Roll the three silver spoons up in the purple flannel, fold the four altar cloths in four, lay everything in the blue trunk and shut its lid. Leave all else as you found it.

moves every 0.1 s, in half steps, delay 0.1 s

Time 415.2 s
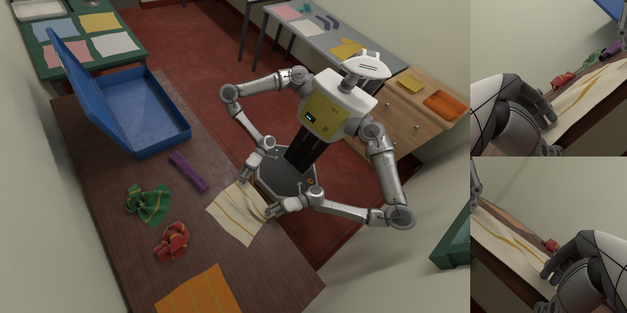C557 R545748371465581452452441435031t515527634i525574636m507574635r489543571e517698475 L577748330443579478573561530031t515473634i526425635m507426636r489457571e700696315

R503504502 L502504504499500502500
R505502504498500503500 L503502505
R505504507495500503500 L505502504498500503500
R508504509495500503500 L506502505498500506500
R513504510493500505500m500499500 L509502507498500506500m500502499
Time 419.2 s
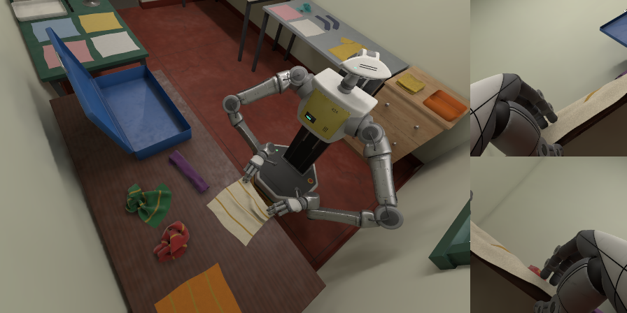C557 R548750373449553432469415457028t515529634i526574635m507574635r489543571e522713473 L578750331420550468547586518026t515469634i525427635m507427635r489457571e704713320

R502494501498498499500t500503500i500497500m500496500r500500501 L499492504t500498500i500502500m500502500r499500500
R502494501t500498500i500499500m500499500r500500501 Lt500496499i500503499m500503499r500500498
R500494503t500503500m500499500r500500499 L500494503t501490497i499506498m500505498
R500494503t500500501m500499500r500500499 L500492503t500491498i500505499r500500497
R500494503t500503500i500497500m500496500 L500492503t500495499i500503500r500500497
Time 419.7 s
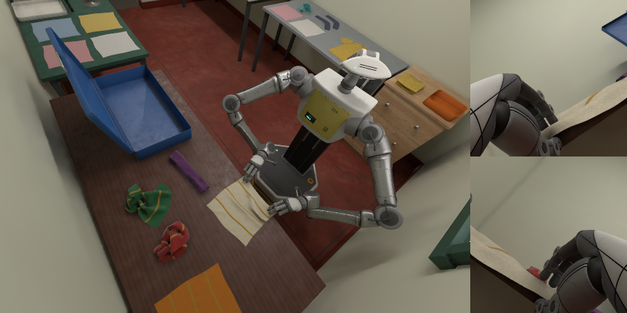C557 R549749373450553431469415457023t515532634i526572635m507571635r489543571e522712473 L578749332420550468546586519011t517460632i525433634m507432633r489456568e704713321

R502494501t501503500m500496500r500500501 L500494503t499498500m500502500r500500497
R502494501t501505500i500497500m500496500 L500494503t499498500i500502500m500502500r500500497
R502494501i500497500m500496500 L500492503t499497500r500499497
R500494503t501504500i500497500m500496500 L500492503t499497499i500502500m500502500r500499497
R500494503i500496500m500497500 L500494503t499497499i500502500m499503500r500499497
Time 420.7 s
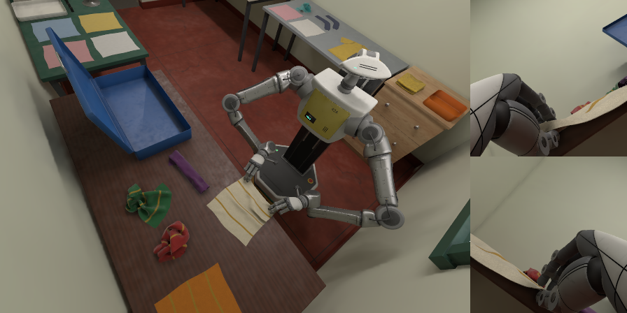C557 R549747373450553431469415457001t517542634i526561635m507559635r489543572e522711473 L579747332420550468546587519000t518454632i525438634m507438633r489454560e705712320

Rt501504500i500496500m500495500 Lt499497499i499503499m500502499
Rt501504500i500496500m500495500 Lt499497499m500502500
Rt501505500i500495500m500494499 Lt499497499i500503499
Rt501506500i500495500m500498499 Lt499497499
Rt501505499i500494499 Lt499497499m500501500
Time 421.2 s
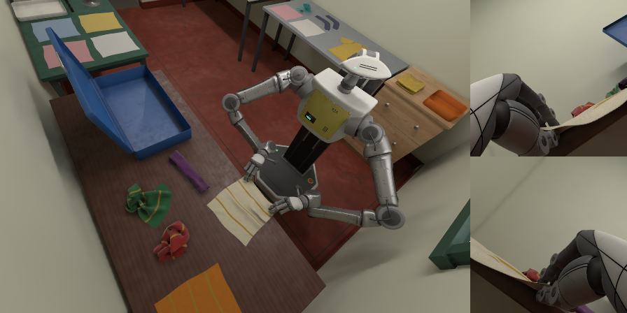C557 R549746373450553431469415457000t517543636i526556636m507556637r489543572e522711473 L579747332420550468546587519000t518453632i525439634m506441634r489453560e705712320

Rt501508498i499497499m499494498r500500499 Lt499497499
Rt502513496i498495498m499491497r500500497 Lt499497499
Rt502518494i497493498m499490496 Lt500497499i499503499
Rt502518494m499490495r500500497 Lt500496499
Rt502518494r500500497 L499498502t500496499
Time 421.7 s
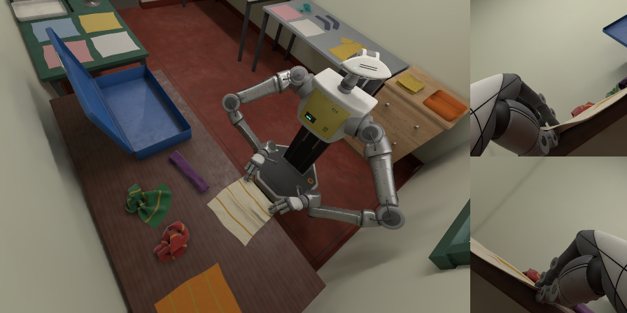C557 R549746373450553431469415457000t517544636i526555636m507555637r489543569e522711473 L579747332420550468546587519000t518453632i525439634m506441634r489453560e705712320

Rt502517494r500500497 Lt500496499i500504499m500501499
Rt502517494r500500497 Lt500496498
Rt502517494r500501497 Lt500496499
Rt502517494r500501497 Lt500496499m500501500
Rt502517494r500501497 Lt500496499
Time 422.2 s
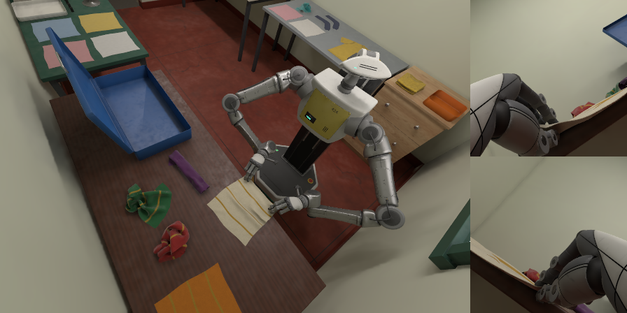C557 R549746373450553431469415457000t517544636i526555636m507555637r489544564e522711473 L579747332420550468546587519000t518453632i526439635m506441633r489453560e705712320

Rt502517494r500501497 Lt500496499m500502500
Rt502517494 Lt500496499i499505499
Rt502517494r500501499 Lt500496498
Rt502517494r500501499 Lt500495498m500502499
Rt502517494 Lt500494498
R502494501t502517494 L503490502498500499500t500494498
R503486502500502500500t502517494 L503482502500498497500t500494498e501484493
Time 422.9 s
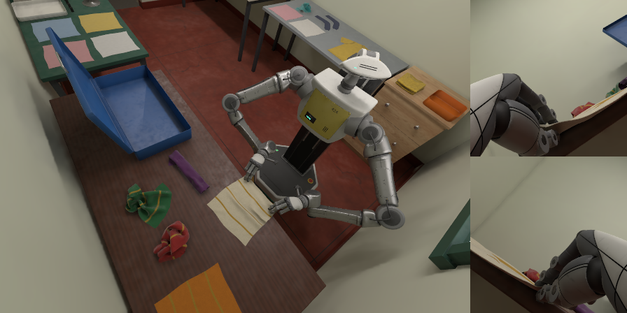C557 R549746373450553431469415457000t517544636i526555636m507555637r489546560e522711473 L579747332420550468546586519000t518454633i525440635m507442634r489453560e705711320

R503476502501502498500t502517494 L503472502501498496500t500494498
R503468502502502497500t502517495e495482493 L502466501501498493500t500494498
R498462499505504497500t502517495e492474491 L498460499503498490500t500494498
R495456496507504495500t502517495e491470493 L495454493504498488500t500494498i499505498
R489448491511504493500t502516495e489464494 L489446491506498487500t500494498m500502499
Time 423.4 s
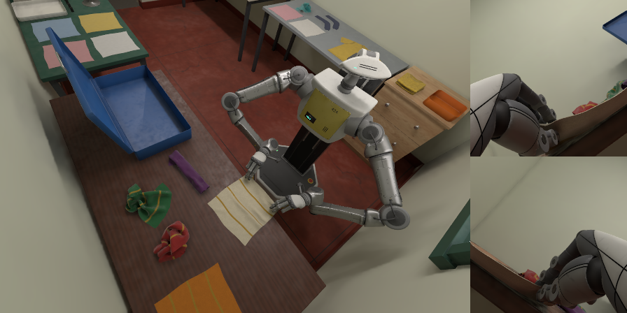C557 R549739373450556434466417456000t517545636i526556636m507554637r489546560e520706472 L579739331424556468552583522000t518453633i525440635m507442634r489453560e706704318

R483440486513504490500t502516495e484448495 L484438488507498485500t500494498
R476434481516504487500t502516495 L478432483508500481500t500494498
R473430479517504485500t502516495 L476430479508500481500t500495498
R473432479517504485500t502516495e487434494 L473432479508498481500t500495498e475424483
R475434480516504487500t502516495e488432493 L472436481508498481500t500495498e470424486
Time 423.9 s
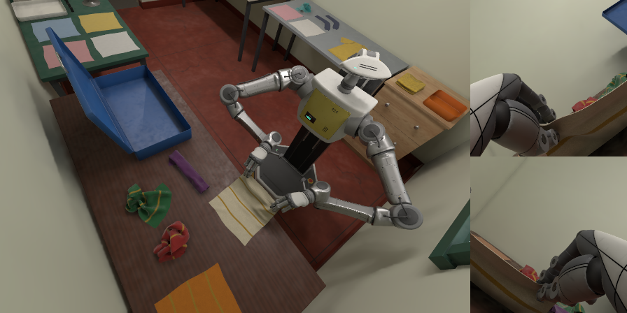C557 R544724368454570445455428447000t518545636i526556636m507555637r489546560e516691471 L574724326434569471564572527000t518453633i526440635m507442634r489453560e702687313

R472438481514504488500t502516495e492438494 L471440482508498483500t500494498e467430490
R470442479513504490500t502516495e495440493 L469442481507498485500t500494498
R469444478513504490500t502516495 L468444480507496485500t500494498
R467444477511506489500t502516495 L466444478507496485500t500494498
R465446477511504489500t502516495 L466446478507496485500t500494498
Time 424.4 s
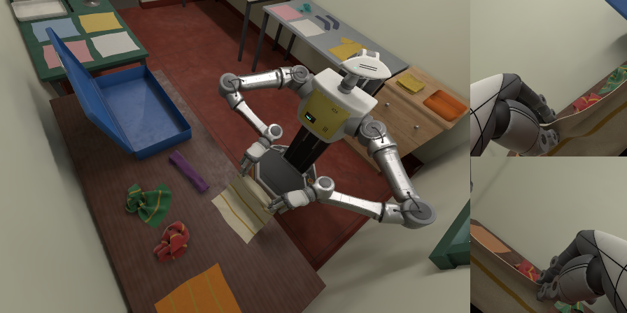C557 R536710362461581456446441440000t518546636i526557636m507555637r489546560e515676469 L566709321446580476573559533000t518453633i526440635m507442634r489453560e694669311

R463448476511504489500t502515495 L465446477507498485500t500495498
R463448476510504490500t502515495e503450492 L463448476507498485500t500495498
R464450474510504490500t502515495e505448491 L461450475506498487500t500495498
R463452476510504490500t502515495e506456489 L461452475506498487500t500494498
R463454476510502490500t502515495 L463454476506498487500t500494498
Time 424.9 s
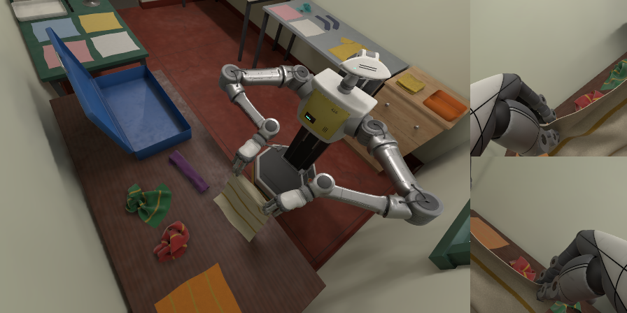C557 R527697356468588467439453436000t518546636i527557636m507555637r489546560e516663467 L557697314457588480580547538000t518453632i526440635m507442633r489453560e684654313

R463458473509500492500t502515495 L463454476504498488500t500494498
R463460473509500492500t502515495 L463460476504498488500t500494498e455450515
R463462476507500491500t502515495 L463460476504500488500t500494498
R463460476506500492500t502515495 L463462476503500490500t500495498
R463462476506500492500t502515495 L463462476505500491500t500495498
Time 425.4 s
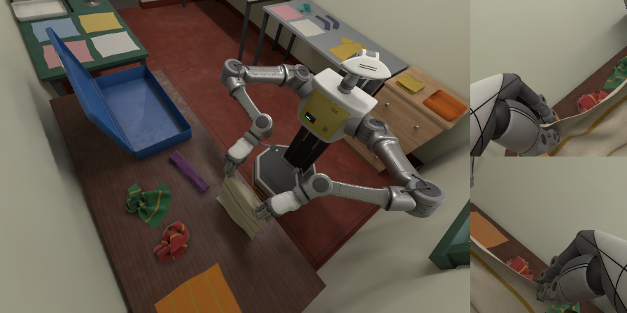C557 R517688349476594475435465433000t518546636i527557637m507555637r489546560e518655464 L547687307468594485584535540000t518453633i526440635m507442633r489453560e673641317

R461464475508500493500t502515495 L461464475505498491500t500494498
R461468475508500493500t502515495e516476470 L463466473503498490500t500494498
R461470475507500495500t502515495e518478468 L461470475502500491500t500494498
R475478483502500497500t502515495 L474478485502500494500t500495498
Rt502515495 L491490495t500495498
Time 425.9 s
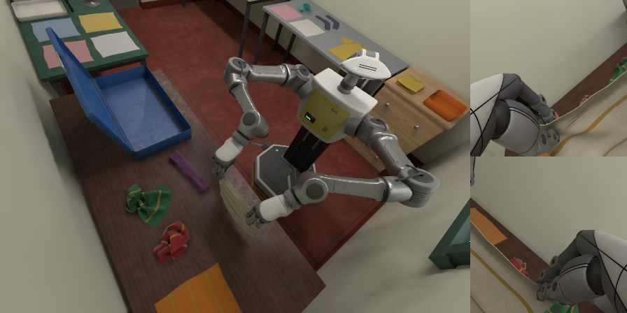C557 R507680342482597481433474431000t518546636i527557637m507555637r489546560e521649458 L537679300476596489587526541000t518453632i526440635m507442633r489453560e661635322

R500496503t502515495 Lt500494498
Rt502515495 L503496502t500494498
Rt502515495 Lt500494498
Rt502515495 Lt500494498
Rt502515495 Lt500495498
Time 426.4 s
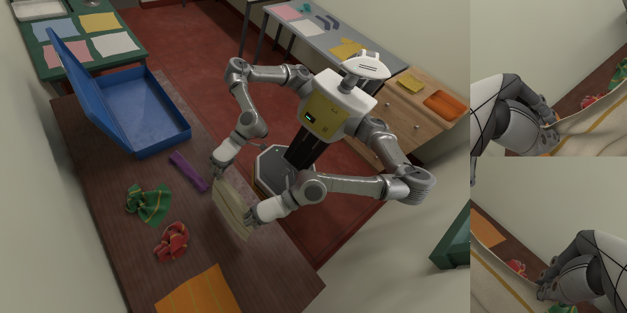C557 R507679341482596481433474431000t518546636i527557637m507555637r489546560e521649458 L537679300477597489587526542000t518453632i526440635m507442633r489453560e661635322

Rt502515495 Lt500495498
Rt502515495 Lt500494498
Rt502515495 Lt500494498
Rt502515495 Lt500494498
Rt502515495 Lt500494498
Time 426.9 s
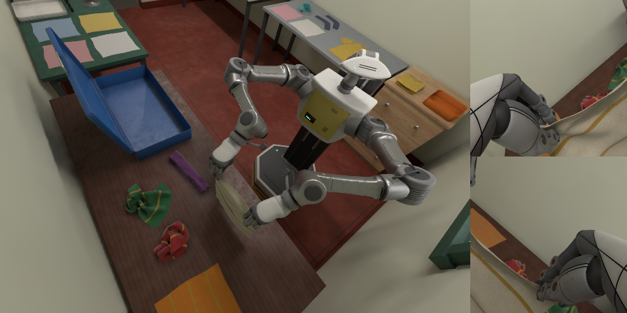C557 R507679341482596481433474431000t518546636i527557637m507555637r489546560e521649458 L537679300477597489587526542000t518453632i526440635m507442633r489453560e661635322

Rt502515495 Lt500494498
Rt502515495 Lt500495498
Rt502515495 Lt500495498
Rt502515495 Lt500494498
Rt502515495 Lt500494498
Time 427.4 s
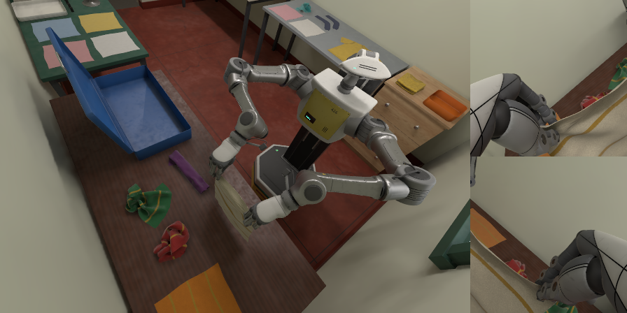C557 R506679341482596481433474431000t518546636i527557637m507555637r489546560e521649458 L537679300477597489587526542000t518453632i526440635m507442633r489453560e661635322

Rt502515495 Lt500494498
Rt502515495 Lt500495498
Rt502515495 Lt500495498
Rt502515495 Lt500494498
Rt502515495 Lt500494498
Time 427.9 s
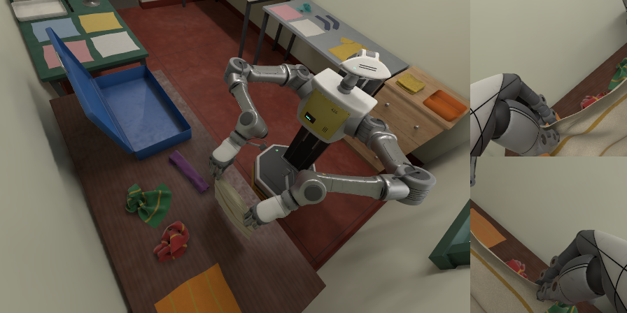C557 R506679341482596481433474431000t518546636i527557637m507555637r489546560e521649458 L537679300477597489587526542000t518453632i526440635m507442633r489453560e661635322

Rt502515495 Lt500494498
Rt502515495 Lt500494498
Rt502515495 Lt500494498
Rt502515495 Lt500495498
Rt502515495 Lt500495498
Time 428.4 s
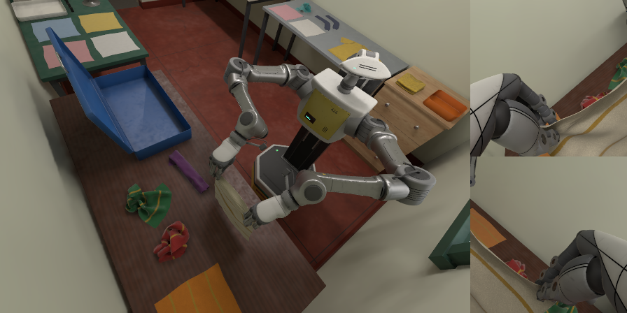C557 R506679341482596481433474431000t518546636i527557637m507555637r489546560e521649458 L537679300477597489587526542000t518453632i526440635m507442633r489453560e661635322

Rt502515495 Lt500494498
Rt502515495 Lt500494498
R503500502t502515495 L505500504t500494498
R511510509t502515495 L511510509499500502500t500494498
R519520515501502498500t502515495 L519520512t500495498
R521524519t502515495 L522526515t500495498
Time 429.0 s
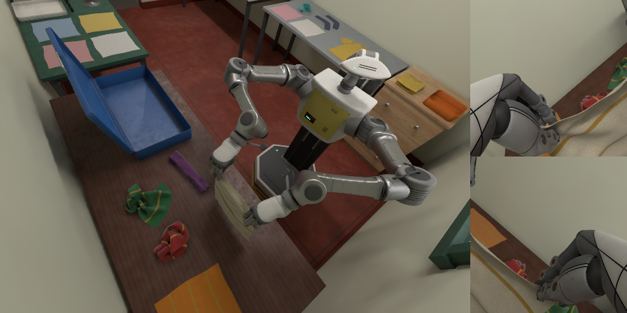C557 R508681342482596481433474431000t518546636i527557637m507555637r489546560e521650459 L538680300476596488587527542000t518453632i526440635m507442633r489453560e663636321

R522524517t502515495 L522526517t500494498e513510493
R522526517t502515495 L522526517t500494498e513508493
R522524517t502515495 L522526517t500494498
R522524517t502515495 L522526517t500494498
R522526517t502515495 L522526517t500494498
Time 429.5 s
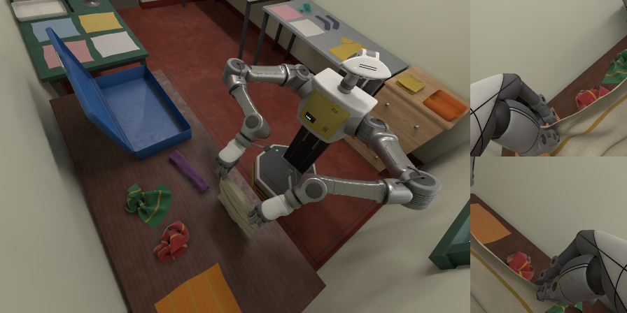C557 R513688346482597482432474431000t518546636i527557637m507555637r489546560e519654461 L543688304476596488587527542000t518453632i526440635m507442633r489453560e668638319

R524524519t502515495 L522524517t500495498
R522524520t502515495 L522524517t500495498
R522524517t502515495 L524524519t500495498
R522524517t502515495 L524524519t500494498
R522524517t502515495 L523526516t500494498
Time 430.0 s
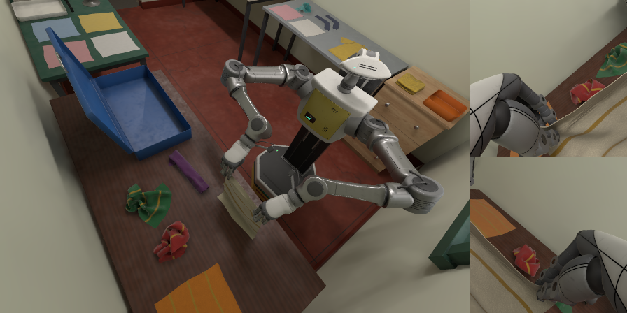C557 R519694350482597481432474431000t518546636i527557637m507555637r489546560e518657463 L549694308476596488587527542000t518453632i526440635m507442633r489453560e673642317

R522526517t502515495e498510503 L522524517t500494498
R522524517t502515495 L521524519t500494498
R524522519t502515495 L522524517t500494498
R524524519t502515495 L522524517t500494498
R522524517t502515495 L522524517t500495498
